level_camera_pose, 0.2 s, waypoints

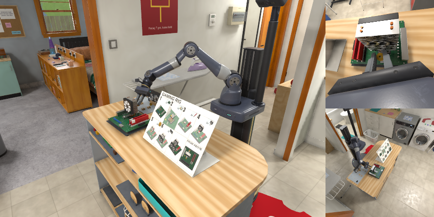R -186 554 1307, -40 70 -59, -83 0 56, 20. Base. Camera 666, -1 42 91, 100 2 0
R454639577460570441417500556020 B500500500

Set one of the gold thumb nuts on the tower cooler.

R454640577460570441417500556014
